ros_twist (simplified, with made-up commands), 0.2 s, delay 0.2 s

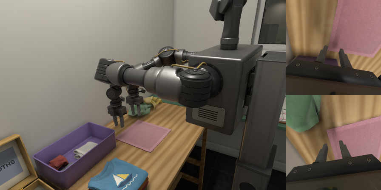R 602 -52 80, -7 -1 -100, -99 -9 7, 37. L 587 122 81, -7 0 -100, -99 -9 7, 38. Base. Camera -161 784 662, 59 -71 -37, -78 -63 -4

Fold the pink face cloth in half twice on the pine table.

right_twist: {linear: {x: 0.000, y: 0.006, z: -0.135}, angular: {x: 0.00, y: 0.00, z: 0.00}}
right_gripper: {position: 0.038}
left_twist: {linear: {x: -0.005, y: 0.006, z: -0.136}, angular: {x: -0.03, y: -0.03, z: 0.00}}
left_gripper: {position: 0.038}
cmd_vel: {linear: {x: 0.000, y: 0.000}, angular: {z: 0.00}}
